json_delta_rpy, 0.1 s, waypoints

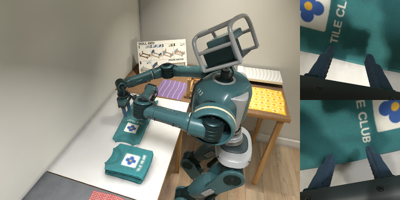R 578 -95 836, -10 0 -99, -3 100 0, 56. L 450 -97 836, 19 1 -98, 5 -100 0, 56. Base. Camera 67 902 1732, 27 -76 -59, -95 -31 -3

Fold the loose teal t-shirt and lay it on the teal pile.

{"right": {"position": {"x": 3.1, "y": -1.9, "z": -19.7}}, "left": {"position": {"x": -0.9, "y": -5.3, "z": -17.9}}, "base": {"forward": -0.2, "left": 0.0, "turn_left": 0.0}}
